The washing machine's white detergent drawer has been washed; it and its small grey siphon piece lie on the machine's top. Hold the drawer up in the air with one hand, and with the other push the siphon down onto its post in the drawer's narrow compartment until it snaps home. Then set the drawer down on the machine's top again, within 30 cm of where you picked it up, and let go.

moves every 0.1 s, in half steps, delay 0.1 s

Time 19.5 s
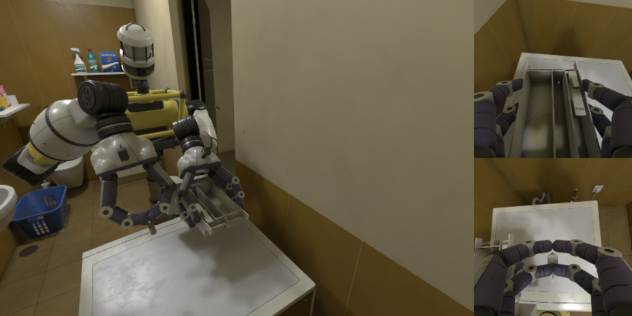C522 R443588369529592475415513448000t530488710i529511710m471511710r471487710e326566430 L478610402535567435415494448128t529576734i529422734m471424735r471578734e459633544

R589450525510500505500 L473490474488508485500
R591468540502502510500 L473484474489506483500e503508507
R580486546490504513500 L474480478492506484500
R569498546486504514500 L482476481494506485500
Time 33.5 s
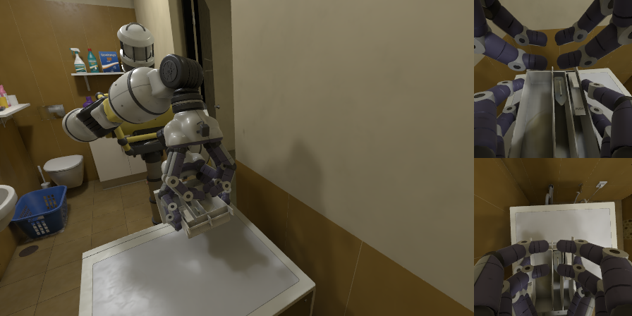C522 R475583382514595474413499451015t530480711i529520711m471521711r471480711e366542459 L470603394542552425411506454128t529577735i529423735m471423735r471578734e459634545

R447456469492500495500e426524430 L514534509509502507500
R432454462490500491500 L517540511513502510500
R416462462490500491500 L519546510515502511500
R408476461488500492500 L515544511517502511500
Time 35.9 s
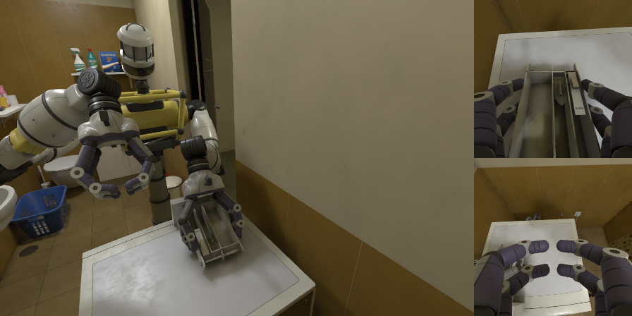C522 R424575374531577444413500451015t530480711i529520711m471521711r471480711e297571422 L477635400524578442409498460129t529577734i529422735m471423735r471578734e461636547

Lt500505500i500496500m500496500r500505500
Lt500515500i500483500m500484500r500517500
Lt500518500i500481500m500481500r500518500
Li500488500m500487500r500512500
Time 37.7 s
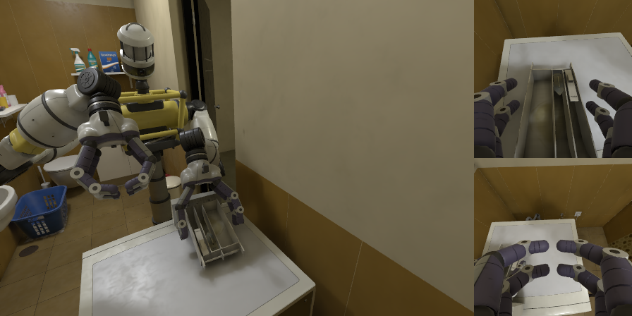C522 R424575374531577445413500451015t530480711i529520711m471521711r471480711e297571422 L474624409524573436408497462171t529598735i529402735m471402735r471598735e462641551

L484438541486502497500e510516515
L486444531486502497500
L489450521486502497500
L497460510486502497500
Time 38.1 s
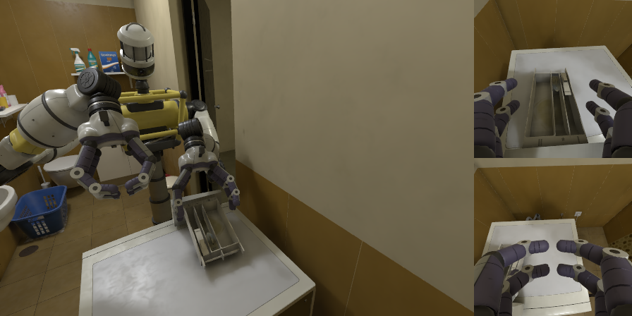C522 R424575374531577444413500451015t530480711i529520711m471521711r471480711e297571422 L471612416525565428407495463171t529599735i529402735m471402735r471598735e464645554

L500472500489502498500
L503486497493502498500
hold
hold
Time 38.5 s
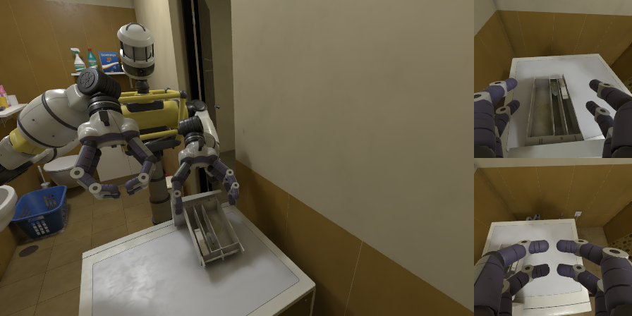C522 R424575374531577444413500451015t530480711i529520711m471521711r471480711e297571422 L471608416525560424407494465171t529599735i529402735m471402735r471598735e464646555

hold
hold
hold
hold
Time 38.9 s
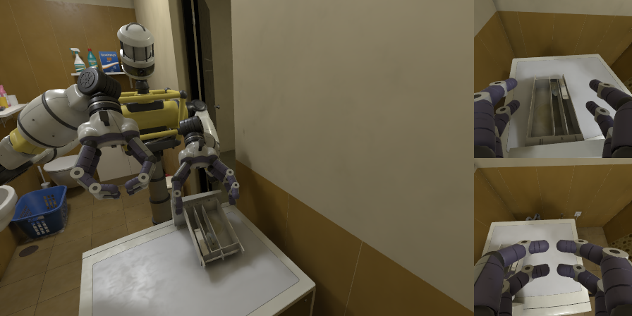C522 R424575374531577444413500451015t530480711i529520711m471521711r471480711e297571422 L471608416525560424407494465171t529599735i529402735m471402735r471598735e464646555

hold
hold
hold
hold
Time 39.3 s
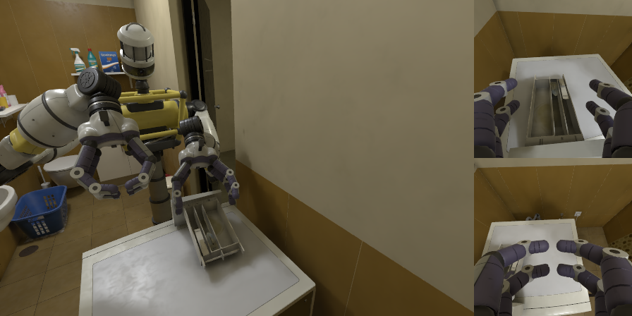C522 R424575374531577444413500451015t530480711i529520711m471521711r471480711e297571422 L471608416525560424407494465171t529599735i529402735m471402735r471598735e464646555

done
